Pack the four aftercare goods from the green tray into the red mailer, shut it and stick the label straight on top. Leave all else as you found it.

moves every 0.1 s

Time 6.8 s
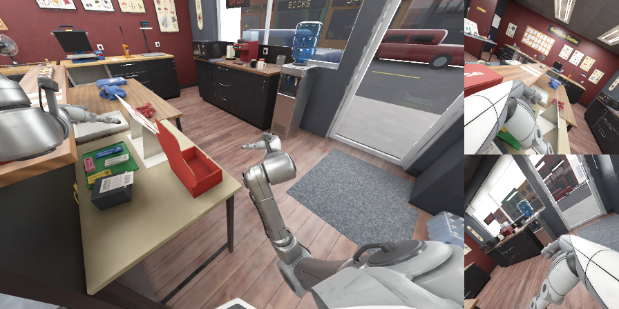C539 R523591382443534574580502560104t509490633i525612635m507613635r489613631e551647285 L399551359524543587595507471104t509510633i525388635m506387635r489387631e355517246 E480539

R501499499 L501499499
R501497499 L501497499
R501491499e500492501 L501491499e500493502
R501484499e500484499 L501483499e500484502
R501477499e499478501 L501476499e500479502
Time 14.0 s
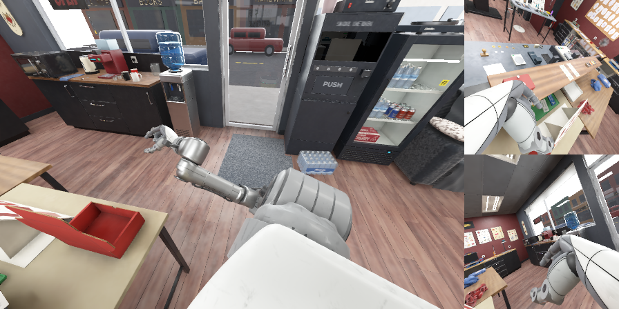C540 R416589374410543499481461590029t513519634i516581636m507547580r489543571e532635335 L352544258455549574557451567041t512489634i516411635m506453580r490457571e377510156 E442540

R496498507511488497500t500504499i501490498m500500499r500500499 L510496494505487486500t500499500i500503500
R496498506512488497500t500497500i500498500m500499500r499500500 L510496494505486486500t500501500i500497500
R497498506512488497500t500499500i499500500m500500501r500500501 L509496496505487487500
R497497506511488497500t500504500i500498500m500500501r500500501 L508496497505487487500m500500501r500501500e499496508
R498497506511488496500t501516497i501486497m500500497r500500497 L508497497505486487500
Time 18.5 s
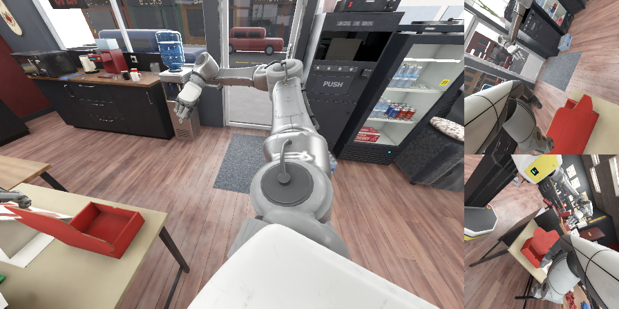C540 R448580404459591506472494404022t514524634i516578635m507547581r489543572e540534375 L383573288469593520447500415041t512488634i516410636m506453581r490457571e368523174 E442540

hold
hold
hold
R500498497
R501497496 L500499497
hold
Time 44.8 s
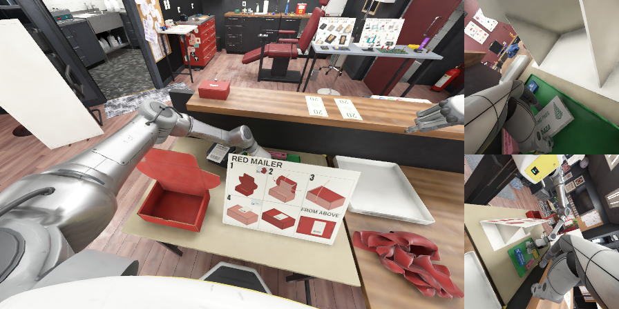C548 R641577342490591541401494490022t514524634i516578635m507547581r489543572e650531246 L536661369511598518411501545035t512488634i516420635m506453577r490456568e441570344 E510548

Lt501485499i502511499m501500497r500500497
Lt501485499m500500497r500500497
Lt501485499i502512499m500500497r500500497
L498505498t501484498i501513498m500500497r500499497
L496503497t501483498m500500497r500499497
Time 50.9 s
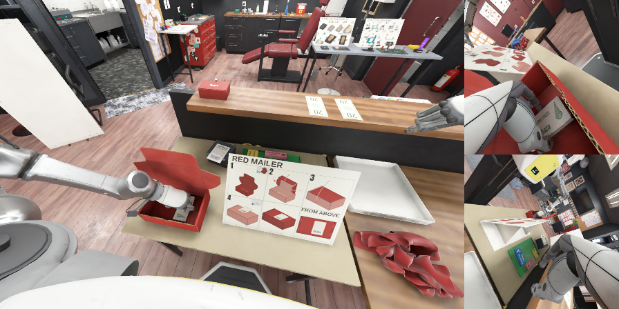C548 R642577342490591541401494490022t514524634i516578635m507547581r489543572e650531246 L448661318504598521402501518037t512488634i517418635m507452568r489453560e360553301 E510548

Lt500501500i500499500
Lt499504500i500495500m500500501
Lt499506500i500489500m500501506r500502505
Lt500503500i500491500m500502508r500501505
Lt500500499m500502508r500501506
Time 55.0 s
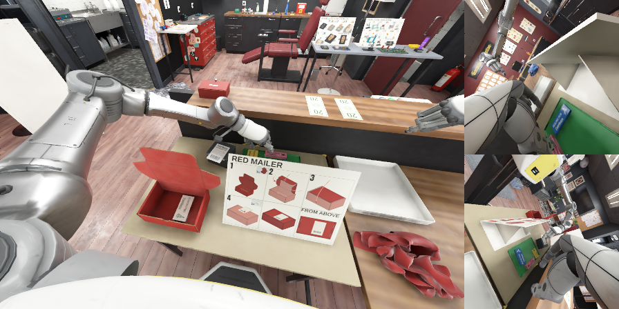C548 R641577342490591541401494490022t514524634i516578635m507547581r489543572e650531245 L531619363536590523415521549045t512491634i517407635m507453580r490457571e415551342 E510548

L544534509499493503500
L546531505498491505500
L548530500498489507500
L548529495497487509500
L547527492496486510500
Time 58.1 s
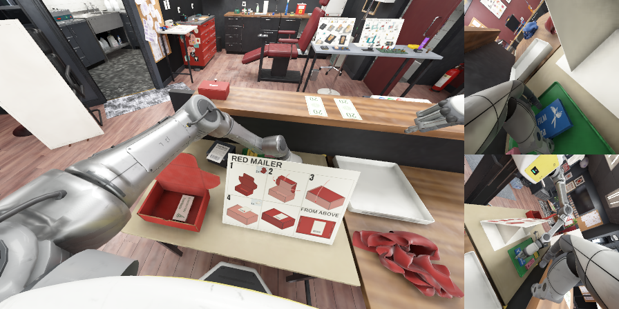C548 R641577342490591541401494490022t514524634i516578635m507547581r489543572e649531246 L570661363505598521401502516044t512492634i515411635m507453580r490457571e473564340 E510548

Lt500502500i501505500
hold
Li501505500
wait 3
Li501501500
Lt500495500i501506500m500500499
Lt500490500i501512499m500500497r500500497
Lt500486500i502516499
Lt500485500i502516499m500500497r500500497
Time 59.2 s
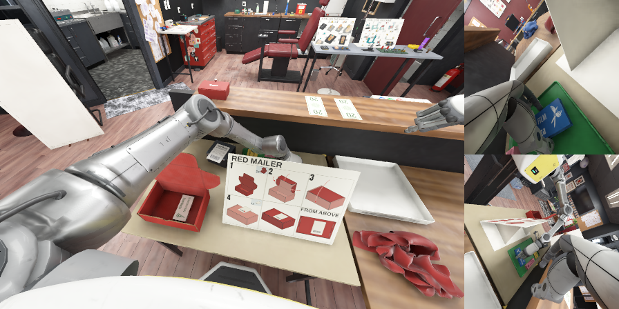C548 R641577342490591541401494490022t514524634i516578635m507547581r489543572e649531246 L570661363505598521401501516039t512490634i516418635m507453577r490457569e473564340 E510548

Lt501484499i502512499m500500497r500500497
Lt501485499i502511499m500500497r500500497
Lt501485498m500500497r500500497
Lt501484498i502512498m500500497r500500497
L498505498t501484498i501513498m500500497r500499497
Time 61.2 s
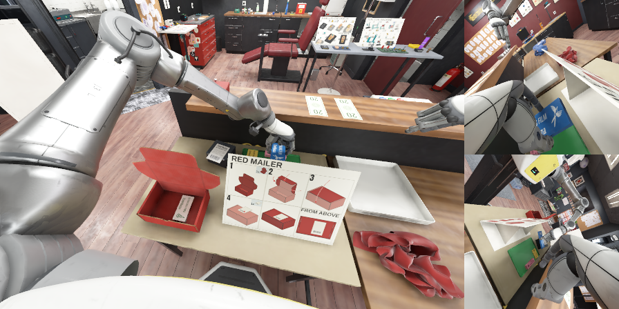C548 R641577342490591541401494490022t514524634i516578635m507547581r489543572e649531245 L544613354508600499401508514035t512487634i517420635m507452567r489453560e441524343 E510548

L468452488492501499500t501485498
L466453487492500499500t501485499
L466454485492500499500t501485499
L465457482492500500500t501485499
L463461479493500500500t501485498
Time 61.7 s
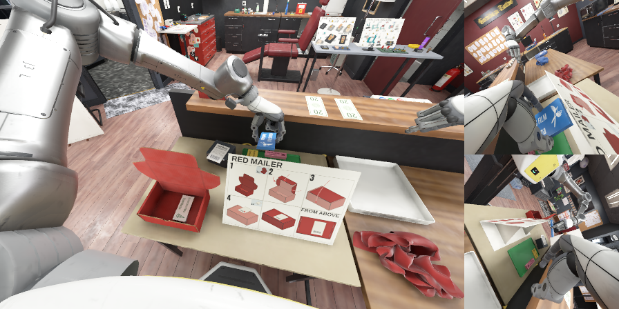C548 R641577342490591541401494490022t514524634i516578635m507547581r489543572e650531245 L528589347510599486402512513035t512487634i517420635m507452567r489453560e421511336 E510548

L461466474494501499500t501485498
L458473469494501499500t501485498
L457484465t501485499
L458495462496501500500t501485499
L459506461t501485499
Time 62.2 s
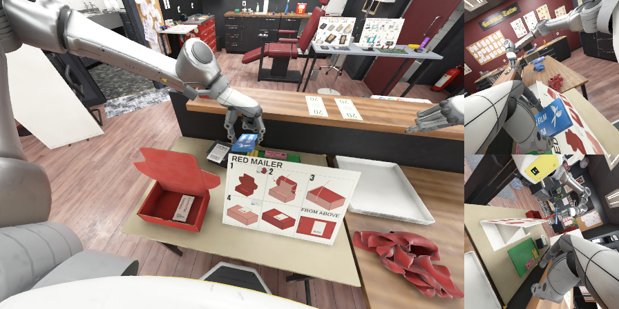C548 R641577342490591541401494490022t514524634i516578635m507547581r489543572e650531246 L507578331512597479402515513035t512487634i517420635m507452567r489453560e399504324 E510548

L460514461497502501500t501485499
L460521463497503502500t501485498
L460525467497503503500t501485498
L459529471496503503500t501485498
L459531474497503503500t501485499
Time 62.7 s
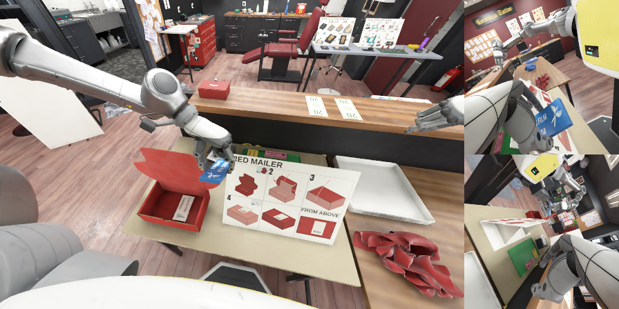C548 R641577342490591541401494490022t514524634i516578635m507547581r489543572e650531246 L487589313508596474402513516035t512487634i517420635m507452567r489453560e382510315 E510548

L458534480499502503500e473521484
L457536486501501504500e471524482
L456538493504500504500e472524479
L457539499508498503500e472522475
L459540505512496503500e475519474
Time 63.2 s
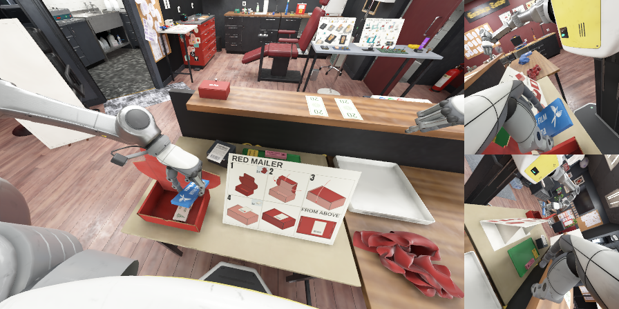C548 R641577342490591541401494490022t514524634i516578635m507547581r489543572e650531246 L465608307504598480402508516035t512487634i517420635m507452567r489453560e367521303 E510548

L461540509514495503500
L465542511515495502500
L470543511515495501500
L477543509512496501500
L485538506508497501500
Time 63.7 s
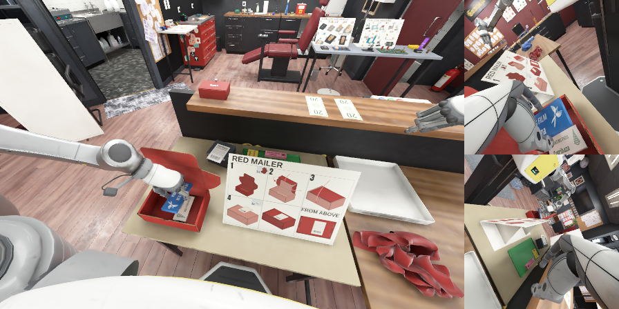C548 R642577342490591541401494490022t514524634i516578635m507547581r489543572e650531246 L449631314503600504400502508035t512487634i517420635m507452567r489453560e359530294 E510548

L493524503
hold
L500500499502500500500
hold
L499499499
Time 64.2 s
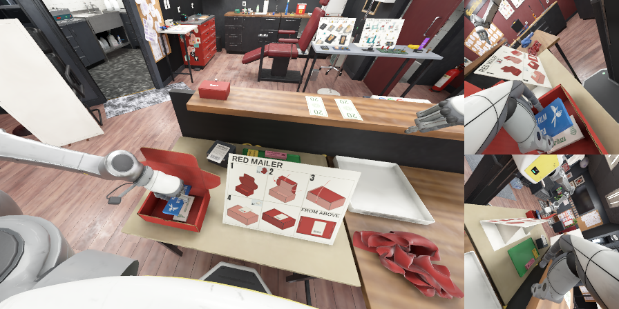C548 R641577342490591541401494490022t514524634i516578635m507547581r489543572e650531246 L447637315502600508400502507035t512487634i517420635m507452567r489453560e359533295 E510548

hold
L499502500
L500514500
L500528499500499500500
L500535499
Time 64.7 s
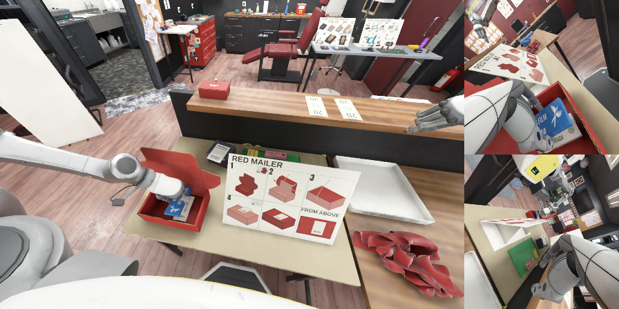C548 R641577342490591541401494490022t514524634i516578635m507547581r489543572e650531246 L447643316502600508400501507035t512487634i517420635m507452567r489453560e359537298 E510548

L500535499
L500526499
L499517499
L499512499
L500511499t502488499i501510498
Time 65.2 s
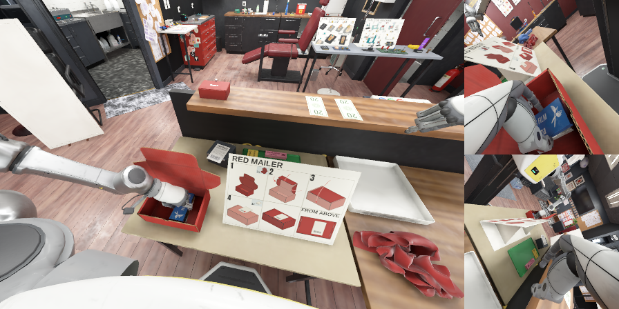C548 R641577342490591541401494490022t514524634i516578635m507547581r489543572e650531246 L447656315502600508400501506035t512487634i517420635m507452567r489453560e360548301 E510548

L500507499t500496500i500504500
Lt500501500i500499500
hold
Lt500501500
Lt500501500i500499500
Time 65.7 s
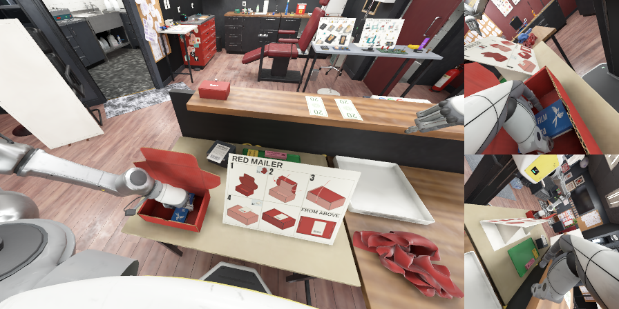C548 R641577342490591541401494490022t514524634i516578635m507547581r489543572e650531246 L447658315502600508400501506038t512489634i516418635m507452567r489453560e361550301 E510548

Lt499503500i500497500
Lt499506500i500490500m500501504r500501503
Lt499504500m500501506r500503506
Lt500501500m500500508r500503508
Lt500498500m500500507r500502507
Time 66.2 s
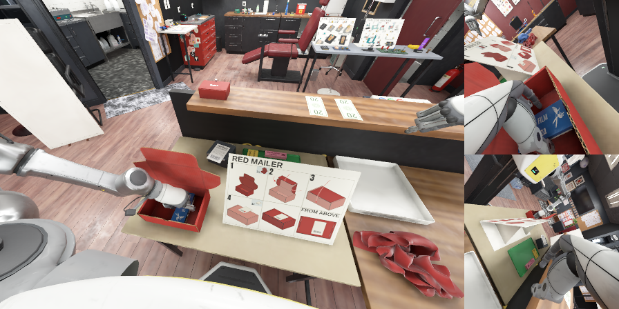C548 R642577342490591541401494490022t514524634i516578635m507547581r489543572e650531246 L447658315502600508400501506047t511493634i516409635m507452574r489456567e361550301 E510548

Lt501497500m500500506r500501505
Lm500501504r500500503
Lm500500503r500500502
hold
L499497499
L499485499
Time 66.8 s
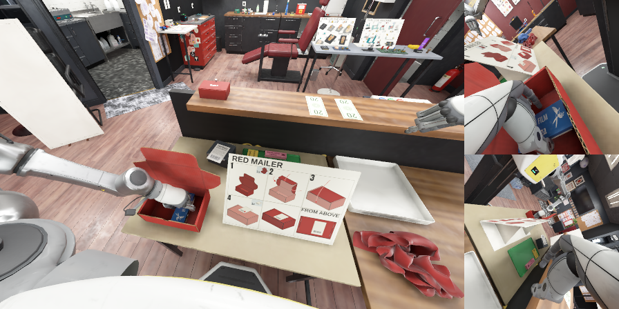C548 R641577342490591541401494490022t514524634i516578635m507547581r489543572e650531246 L447657315502600508400501506044t512491634i516408635m507453580r489457571e361549301 E510548

L500470500
L501457500500501500500
L500450500
L500446501500502500500
L500445501500504500500t500501500i500498500
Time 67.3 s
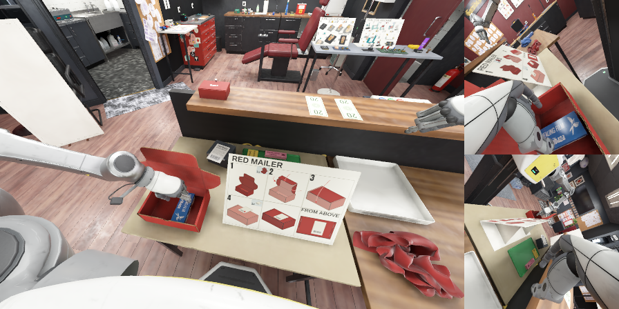C548 R641577342490591541401494490022t514524634i516578635m507547581r489543572e650531246 L447636316502600509400502508044t512491634i516408635m507453580r489457571e359532295 E510548

L501445502500504500500
L502446503499504499500
L503445505499505499500
L505445507500505499500
L508447509501505498500
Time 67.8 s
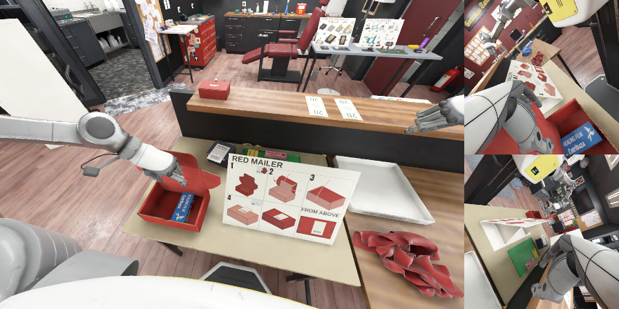C548 R642577342490591541401494490022t514524634i516578635m507547581r489543572e650531246 L449607318504599509401503516046t512492634i516407635m507453580r489457571e355522282 E510548

L511448512501505497500
L517452516501505497500
L523457521502505496500
L530469527503505495500
L536482532503504495500e524490542
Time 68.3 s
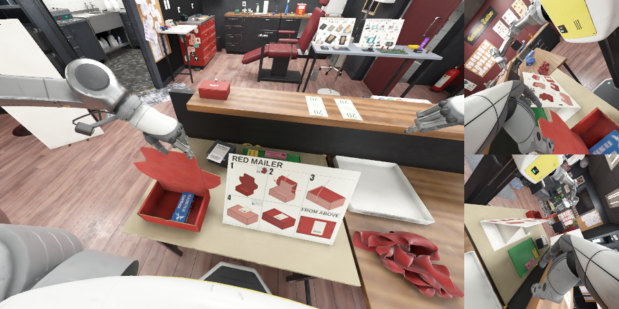C548 R642577342490591541401494490022t514524634i516578635m507547581r489543572e650531246 L460584328511599512403508525046t512492634i516407635m507453580r489457571e359518288 E510548

L539497534503503495500
L539509533503501495500
L537520531503500495500
L535527529503499496500
L534531528503499497500
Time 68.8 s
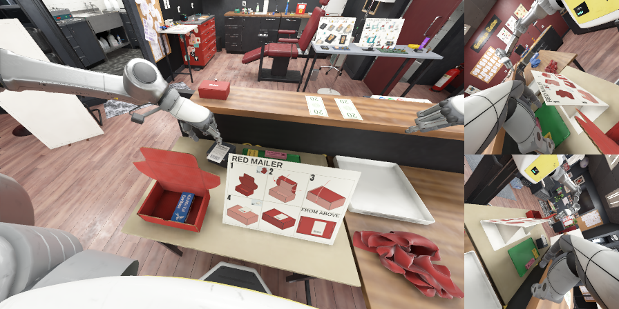C548 R641577342490591541401494490022t514524634i516578635m507547581r489543572e650531246 L480590345518597515405514527046t512492634i516407635m507453580r489457571e374519311 E510548

L534533526504498498500
L533535524504498498500
L532537523504498499500
L532538521504498500500
L532539520504498501500
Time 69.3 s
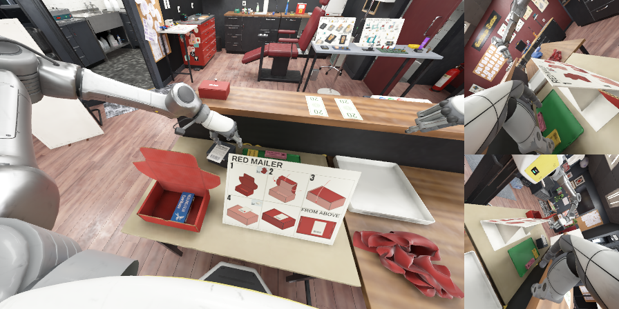C548 R641577342490591541401494490022t514524634i516578635m507547581r489543572e650531246 L497608358519596520404513526046t512492634i516407635m507453580r489457571e391529329 E510548

L533539519505498502500
L533539519505498503500
L532539519505498503500
L531540518505498503500
L530541519505498503500
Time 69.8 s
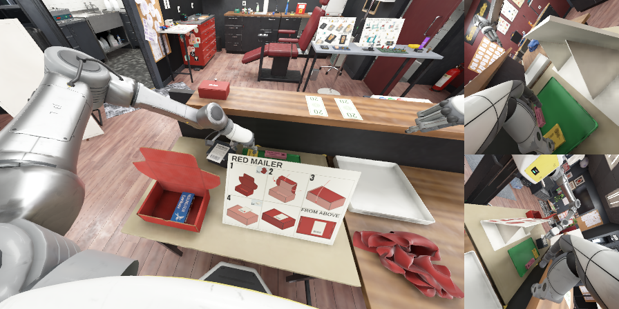C548 R641577342490591541401494490022t514524634i516578635m507547581r489543572e650531245 L514629369513595527403506523046t512492634i516407635m507453580r489457571e412539341 E510548

L528541519505498503500
L522538519504498502500
L515533517503499501500
L507520510
hold
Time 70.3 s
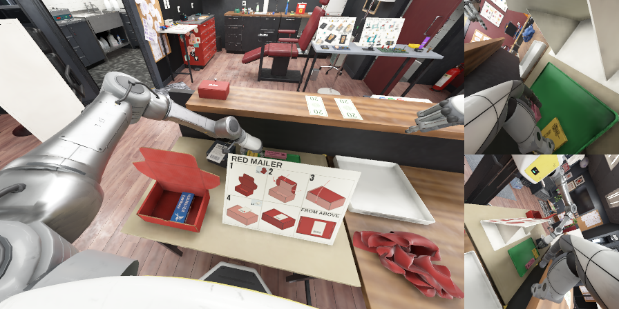C548 R641577342490591541401494490022t514524634i516578635m507547581r489543572e649531245 L524646378509594532402502522046t512492634i516407635m507453580r489457571e427553344 E510548

hold
L499499499501500500500
L499501501i500501500
L501508510i500503500
L502516518501501500500t500495500i500508500m500500498r500500499
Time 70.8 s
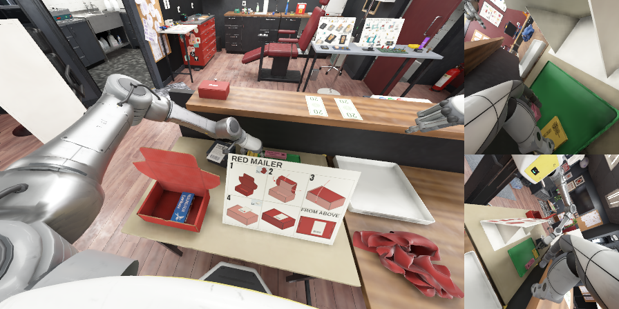C548 R641577342490591541401494490022t514524634i516578635m507547581r489543572e649531246 L525648380509594533402501522046t512492634i516407635m507453580r489457571e428555345 E510548

L502520522t500499500i499500500m499500500r501500500
L502520520501501499500i500498500
L501518512m500500501r500500501
L500516505
L499515501
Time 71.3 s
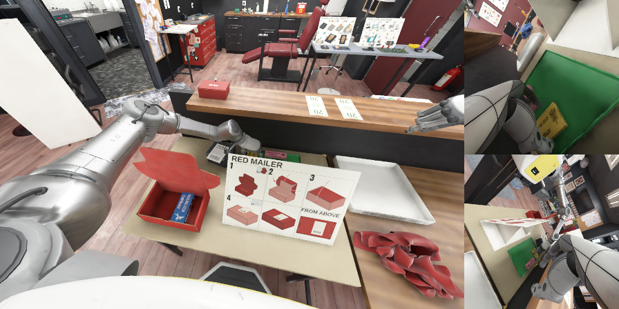C548 R641577342490591541401494490022t514524634i516578635m507547581r489543572e649531245 L526658389510594533403502523044t512490634i516408635m507453580r489457571e432569343 E510548

L499514500
L499509499500500500500
hold
Lt500498500i500504500
Lt500497500i500506500
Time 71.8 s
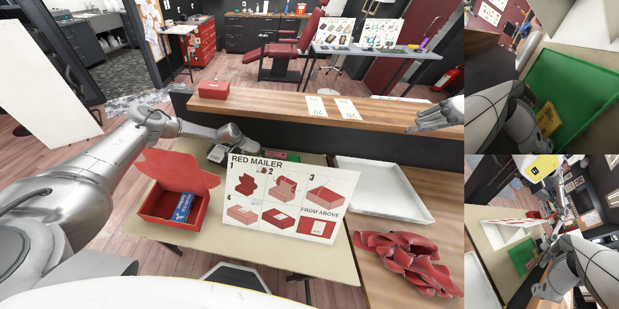C548 R641577342490591541401494490022t514524634i516578635m507547581r489543572e650531246 L526661389510594534403502523045t512492634i516408635m507453580r489457572e433572343 E510548

hold
hold
Li501506500
hold
Lt500501500
Li501506500
hold
hold
Lt500501500
Li501506500
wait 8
Lt500497500i502504500
Lt500491500i502509500m500500498r500500498
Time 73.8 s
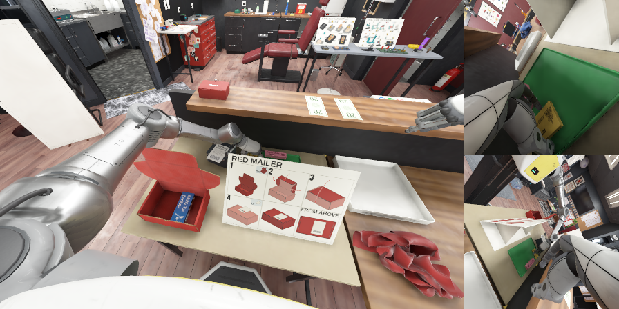C548 R641577342490591541401494490022t514524634i516578635m507547581r489543572e649531246 L526661389510594534403502523044t511493634i515413635m507453580r489457572e432572343 E510548

Lt501486500i503515499m500500496r500500497
Lt501485500i503516499r500500497
Lt500485499i502515498m500500497r500500497
Lt501486499m500500497r500500497
Lt501486499i502514498m500500497r500500497
Lt501485499m500500497r500500497
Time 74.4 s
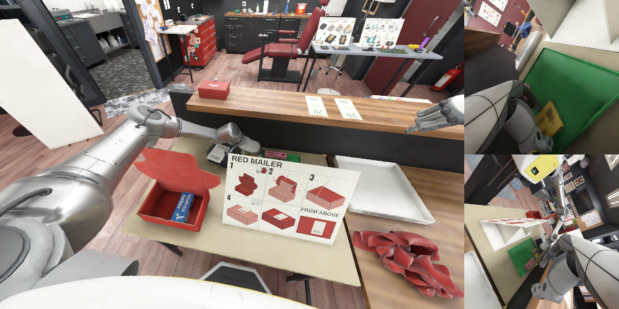C548 R641577342490591541401494490022t514524634i516578635m507547581r489543572e649531246 L526661389510594534403502523036t512488634i516419635m507453574r489457566e432572343 E510548

Lt501485499i502515498m500500497r500499497
L498503497t501485499m500500497r500499497
L498500495t501485499m500500497r500499497
L497496493t501485499m500500497
L496490491500500500500t501485498m500499498r500499498
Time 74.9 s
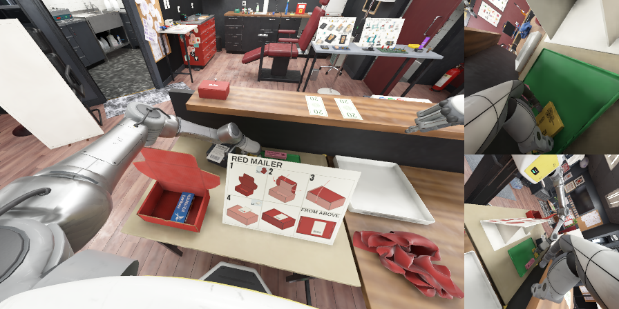C548 R641577342490591541401494490022t514524634i516578635m507547581r489543572e649531245 L526661388510594533403502523036t512488634i516419635m507453570r489455562e431571342 E510548

L496483489501499500500t501485498m500499498
L495478486502499499500t501484498r500498499
L493471482502498499500t501485498
L490464479502498498500t501485499
L489458476503497498500t501485499
